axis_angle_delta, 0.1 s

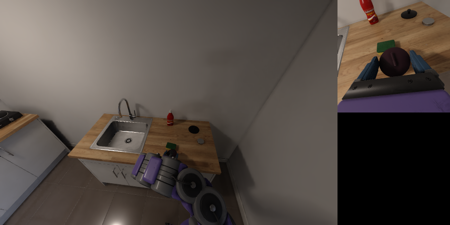R 573 178 115, 84 -17 -52, -19 -98 0, 85. Base. Head 6 39. Camera 59 154 982, 77 8 -63, 10 -99 0

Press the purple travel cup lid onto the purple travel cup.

position: 0.3 -0.1 -0.2; rotation: 0.94 -0.30 0.18 0.1; gripper: 7.3
base: 0.0 0.0 0.0
